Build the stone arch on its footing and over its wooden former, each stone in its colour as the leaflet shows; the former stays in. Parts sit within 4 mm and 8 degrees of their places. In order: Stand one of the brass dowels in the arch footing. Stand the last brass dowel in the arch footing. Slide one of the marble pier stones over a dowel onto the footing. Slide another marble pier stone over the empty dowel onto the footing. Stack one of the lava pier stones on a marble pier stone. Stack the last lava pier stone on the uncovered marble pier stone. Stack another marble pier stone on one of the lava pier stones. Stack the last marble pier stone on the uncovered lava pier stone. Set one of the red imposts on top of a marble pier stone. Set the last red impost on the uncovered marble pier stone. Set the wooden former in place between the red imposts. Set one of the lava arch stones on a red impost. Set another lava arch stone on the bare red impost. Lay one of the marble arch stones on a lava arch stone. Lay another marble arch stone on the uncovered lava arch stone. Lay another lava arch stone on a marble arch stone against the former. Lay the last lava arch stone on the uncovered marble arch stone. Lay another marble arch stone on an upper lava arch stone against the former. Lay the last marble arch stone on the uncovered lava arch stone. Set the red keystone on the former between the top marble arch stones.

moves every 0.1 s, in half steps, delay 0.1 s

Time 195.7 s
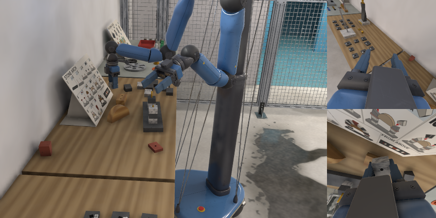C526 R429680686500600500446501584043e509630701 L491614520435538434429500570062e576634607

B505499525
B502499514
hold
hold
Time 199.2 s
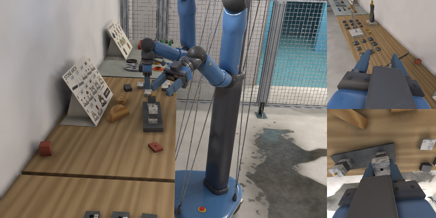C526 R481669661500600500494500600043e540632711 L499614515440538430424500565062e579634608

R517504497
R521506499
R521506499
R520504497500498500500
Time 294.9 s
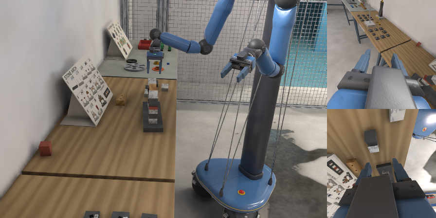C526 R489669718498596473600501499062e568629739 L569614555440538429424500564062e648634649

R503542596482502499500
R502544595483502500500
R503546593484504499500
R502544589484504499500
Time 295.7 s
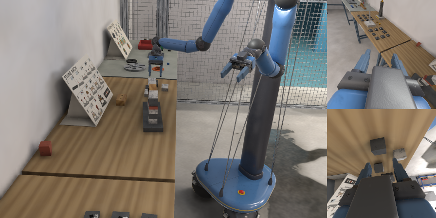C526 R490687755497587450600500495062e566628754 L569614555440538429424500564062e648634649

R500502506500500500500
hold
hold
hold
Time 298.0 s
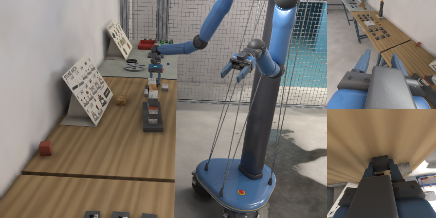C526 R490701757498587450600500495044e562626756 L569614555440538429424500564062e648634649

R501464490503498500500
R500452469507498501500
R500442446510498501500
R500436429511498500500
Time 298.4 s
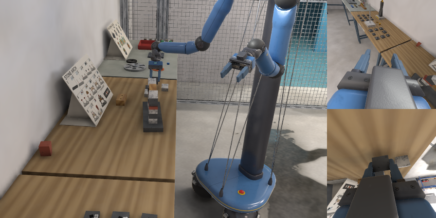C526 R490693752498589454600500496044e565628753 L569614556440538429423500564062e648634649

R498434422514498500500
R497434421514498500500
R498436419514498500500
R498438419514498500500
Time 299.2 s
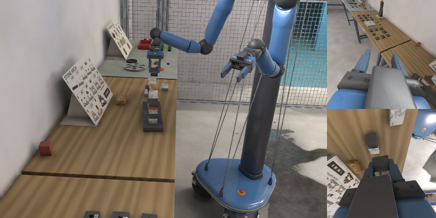C526 R489665717498597475600501499044e568629740 L569614555440538429423500564062e648634649

R498450411516496501500
R497452410516498504500
R495454408513498510500
R495458405511498511500
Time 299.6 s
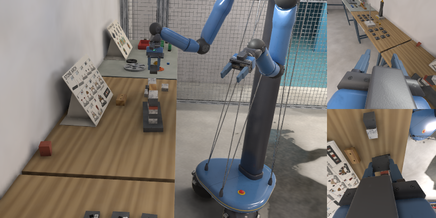C526 R489655697496599487600504501044e562626730 L569614555440538429423500564062e648634649

R497464404510498510500
R497468404511496508500
R497472401513496507500
R498478400516498501500
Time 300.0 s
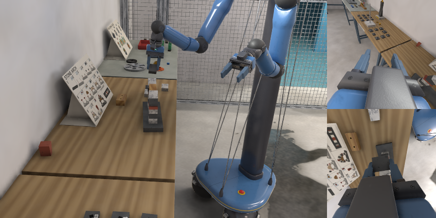C526 R488647675489599497599511504044e557622718 L569614555440538429423500564062e648634649

R500486404517498497500
R500496421520498491500
R503506441520500486500
R503514466516500487500
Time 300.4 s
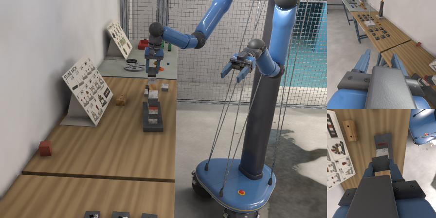C526 R488646656494599511600505507044e550611702 L569614555440538429423500564062e648634649

R503518486510500493500
R501512499
hold
R501498501
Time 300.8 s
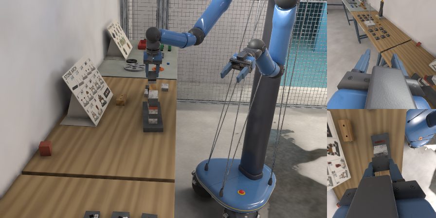C526 R488649653499598518600500507044e547604696 L569614555440538429423500564062e648634649

hold
hold
hold
R500508503
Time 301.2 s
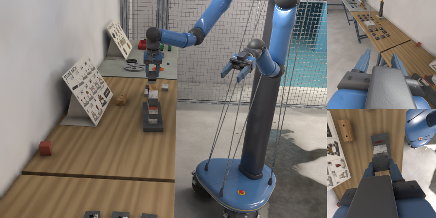C526 R488649652499598518600500507044e547604696 L569614555440538429423500564062e648634649

R501518504499500499500
R503522503
R503520503
R501516501
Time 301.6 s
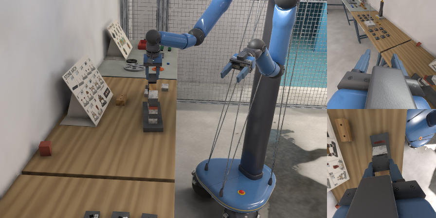C526 R488653653499599517600499507044e547605697 L569614555440538429424500564062e648634649

R500512500500500500518
hold
hold
hold
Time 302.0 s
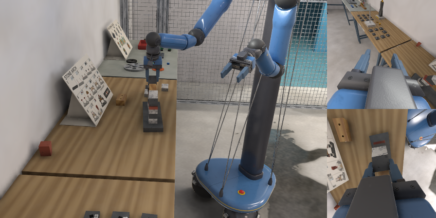C526 R488656653500599517600499507044e547606697 L569614555440538429424500564062e648634649

hold
R500500500
hold
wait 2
R500482503
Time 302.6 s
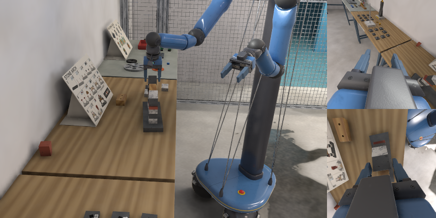C526 R488656653499599517600499507062e547606697 L569614555440538429424500564062e648634649

R500468511497500500500
R497474540490500501500
R495490571483502503500
R492508591480504500500
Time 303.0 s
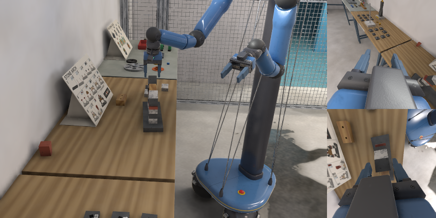C526 R488651659498599512600501507062e548608700 L569614555440538429424500564062e648634649

R492522599477504497500
R490534598477504497500
R490540595479504499500
R493544592480504500500
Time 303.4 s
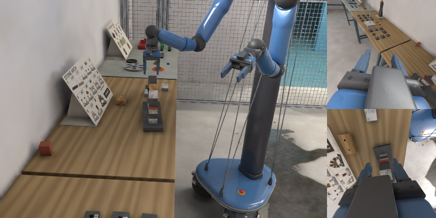C526 R486656680500600495600501503062e553619717 L569614556440538429424500564062e648634649

R493546589480504500500
R493548589479504499500
R490550589479504499500
R492554588480504500500
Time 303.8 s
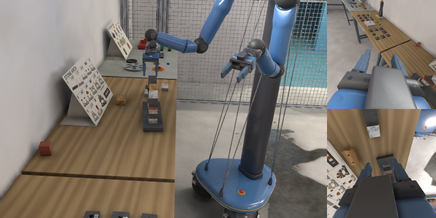C526 R484667700500598478600500500062e559625731 L569614555440538429424500564062e648634649

R492556585480502500500
R493554581482502501500
R495550571484504501500
R496538552489502500500
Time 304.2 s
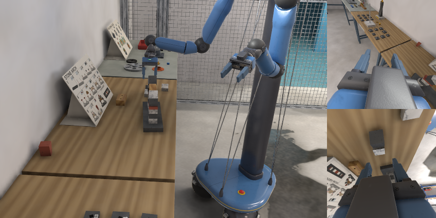C526 R482679718499593464600500498062e563628740 L569614555440538429424500564062e648634649

R496524535492502500500
R497512520
R500504506
hold
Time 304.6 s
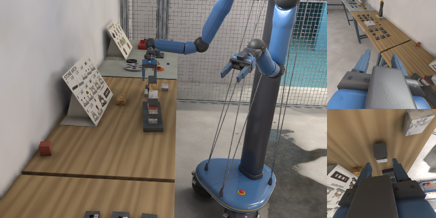C526 R481684725498591459600500497062e562627744 L569614555440538429424500564062e648634649

hold
hold
R500510500504500499500
R500524500510500499500
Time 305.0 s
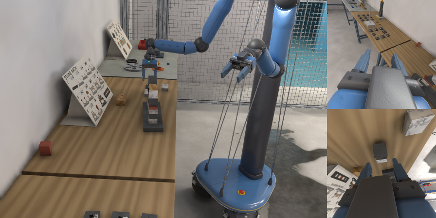C526 R481684725499591460600500497062e562627744 L569614555440538429424500564062e648634649

R500542500510500499500
R500554500508500500500
R500548500
R500534500
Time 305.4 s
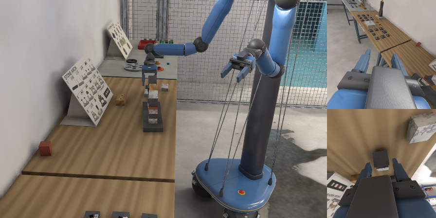C526 R482694725500594466600499497062e561627743 L569614555440538429424500564062e648634649

R500518500
hold
hold
R500498500500500500473
hold
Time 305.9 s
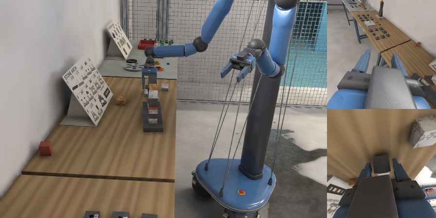C526 R481697725499594466600500497062e560627743 L569614555440538429424500564062e648634649

hold
hold
hold
hold
hold
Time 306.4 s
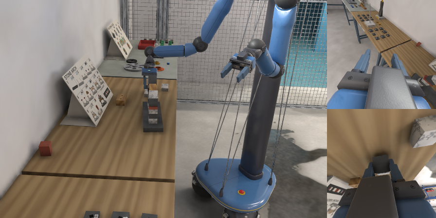C526 R481697725499594466600500497044e560627743 L569614555440538429424500564062e648634649

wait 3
R500482500
R501462499
R500440494
R503424486
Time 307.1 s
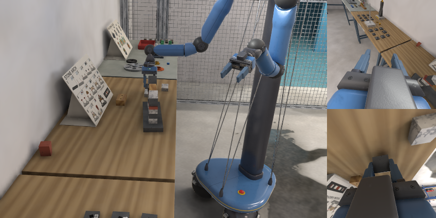C526 R481693725499594466600500497044e561627743 L569614555440538429424500564062e648634649

R504414467
R505412446
R505416432499498499500
R505422424499496499500
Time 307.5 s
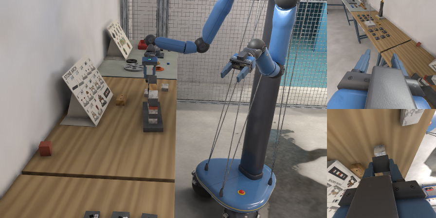C526 R482675718499594466600500497044e562627741 L569614555440538429423500564062e648634649

R507428417
R507432414500498500500
R508436412
R508438412499496501500
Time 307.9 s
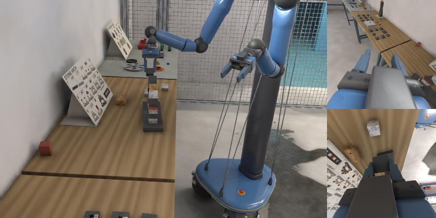C526 R483659700500594466600500499044e559626735 L569614555440538429423500564062e648634649

R507442408
R508446404499496499500
R510452402
R510456402500498500500
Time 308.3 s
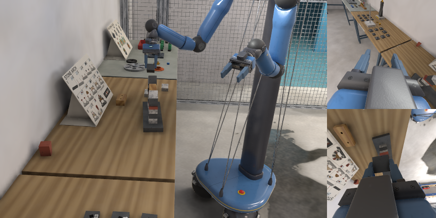C526 R485647680501594466600500501044e554622726 L569614555440538429423500564062e648634649

R510462400500496500500
R508468398
R508476395499498501500
R510484394499496501500
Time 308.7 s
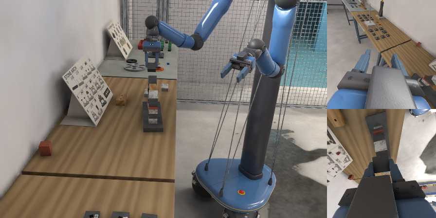C526 R487639657502594467600499503044e549616714 L569614555440538429423500564062e648634649

R510492394
R510504397499498501500
R508526409499498501500
R507544428
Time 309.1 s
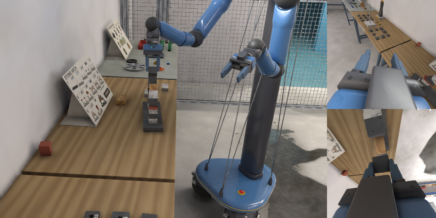C526 R489638634502594467600500505044e547608701 L569614555440538429423500564062e648634649

R504546459497498500500
R500538486
R499522501
hold
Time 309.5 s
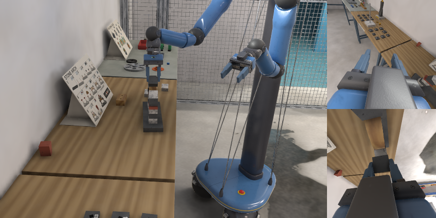C526 R490647623503594466600499507044e547605696 L569614555440538429423500564062e648634649

R500500503
hold
hold
hold
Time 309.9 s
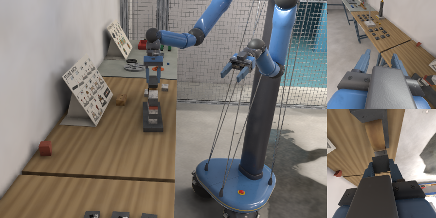C526 R490648623503594466600500507044e547605697 L569614555440538429424500564062e648634649

hold
hold
R501508501
R501518501501500501500
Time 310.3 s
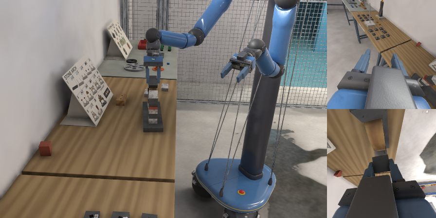C526 R490648623503594466600500507044e547605697 L569614555440538429424500564062e648634649

R503524500
R501522499
R500516500500502500500
R499510501500502500518
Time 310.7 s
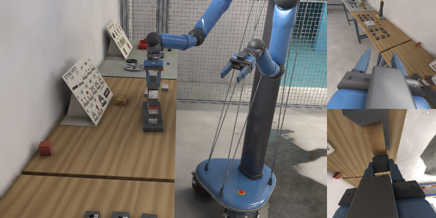C526 R491654623502594466600500507044e548606697 L569614555440538429423500564062e648634649

R500504503500500500500
R501500501
hold
hold
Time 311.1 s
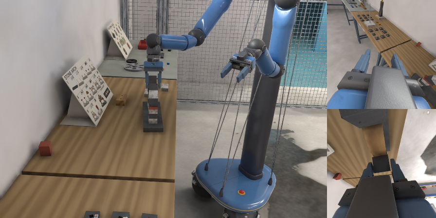C526 R490655623502594466600500506058e548606697 L569614555440538429424500564062e648634649

hold
hold
hold
R499482501
R500462506
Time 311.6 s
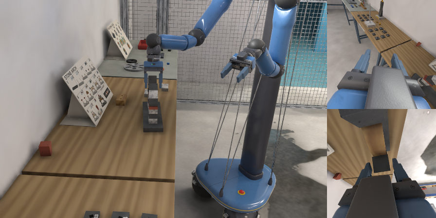C526 R491654623502594466600500506062e548606697 L569614555440538429424500564062e648634649

R499444527497500500500
R495440554492502500500
R492458579489504500500
R490480600487504499500
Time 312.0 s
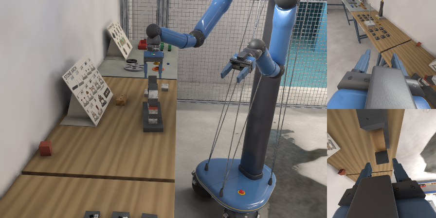C526 R489642631501593462600501505062e548609701 L569614555440538429424500564062e648634649

R489502608484502499500
R490518606484502499500
R490530603487504499500
R490540598487504499500
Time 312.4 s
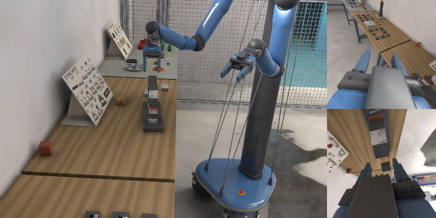C526 R487644654500588452600501502062e552619716 L569614555440538429424500564062e648634649

R490548595486502500500
R492552593487502501500
R490556592489504500500
R490560589489504500500
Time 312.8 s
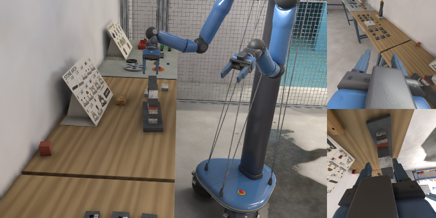C526 R485654675499583444600501500062e559625729 L569614555440538429424500564062e648634649

R490564586489502500500
R492566582489502500500
R492568582489504500500
R492568579490504499500
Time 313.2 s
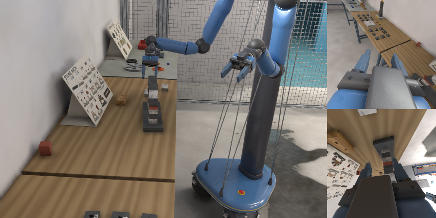C526 R483669694498577436600501498062e563628738 L569614555440538429424500564062e648634649

R493568575490502499500
R492562568492502500500
R493548552494502500500
R497532534497502500500
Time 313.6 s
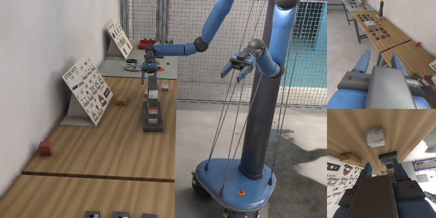C526 R481683710497571430600500496062e561627744 L569614555440538429424500564062e648634649

R499516516
R500504506
hold
R501498499500500500500
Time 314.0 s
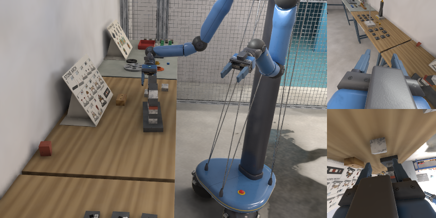C526 R481686713497571430600500495062e560626746 L569614555440538429424500564062e648634649

hold
R500500500
hold
hold
R500514500
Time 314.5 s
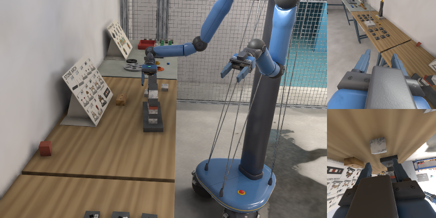C526 R481686713497571429600500495062e560626746 L569614555440538429424500564062e648634649

R500530500
R500544500
R499552501
R499546501
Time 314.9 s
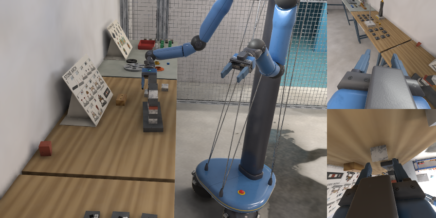C526 R481694713497571429600500496062e558625746 L569614555440538429424500564062e648634649

R500534500
R500518500501498501500
hold
hold
